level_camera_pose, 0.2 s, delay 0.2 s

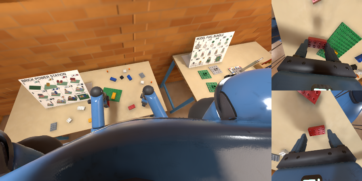R 85 775 264, 0 100 0, -38 0 -93, 71. L -251 754 243, 0 100 -1, -20 0 98, 57. Base. Camera 1571, 0 90 43, 100 0 0
R521694316500600500462500407071 L437688311500600499480500598057 B500500500

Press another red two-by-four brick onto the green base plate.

L438690331500600500511500599047
